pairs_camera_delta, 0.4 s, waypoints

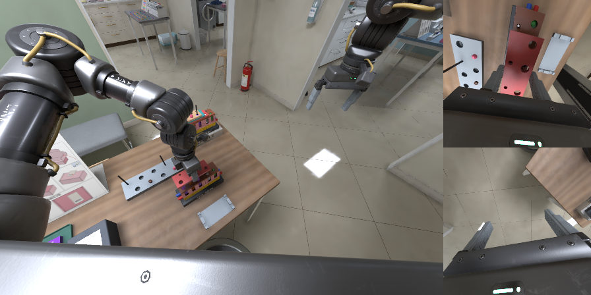R 358 -141 499, 0 62 78, -100 -3 3, 110. L -116 95 564, -1 63 78, 57 64 -51, 53. Base. Camera 1458, 0 -62 -78

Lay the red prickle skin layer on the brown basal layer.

R: position x=+0 y=+0 z=+0 | L: position x=+1 y=+1 z=+2 rotation rx=+0.0 ry=+0.1 rz=+0.0 grip=-10 | base forward=+0 left=+0 turn_left=+0.0
